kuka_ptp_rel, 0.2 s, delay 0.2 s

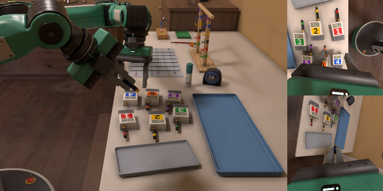R joints 91 -14 -70 57 -89 63 -105, 613 344 236, 7 71 -70, 8 70 71, 8. L joints 113 101 -103 122 96 -92 154, 390 508 105, 11 -13 -99, -75 -67 0, 66. Torso joints 512. Camera 1109 35 506, -72 52 -46, 58 81 0

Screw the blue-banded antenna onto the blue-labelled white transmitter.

R: GRIP(0.0)
L: PTP_REL {A1 -2.42, A2 1.81, A3 -1.17, A4 1.03, A5 -2.87, A6 0.78, A7 2.23}
